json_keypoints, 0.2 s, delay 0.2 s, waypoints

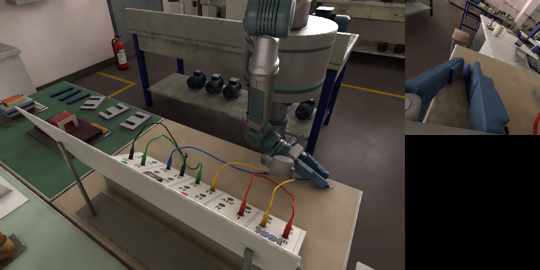R 315 412 820, -18 92 -34, 97 23 11, 19. Camera 918 609 1418, -48 -64 -60, -78 62 -4
{"arm": {"points": [336.7, 301.2, 860.2, 295.9, 407.4, 817.4, 333.4, 416.5, 821.8]}}

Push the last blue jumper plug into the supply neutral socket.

{"arm": {"points": [335.9, 300.6, 857.1, 305.0, 409.0, 814.9, 324.3, 413.7, 817.5]}}
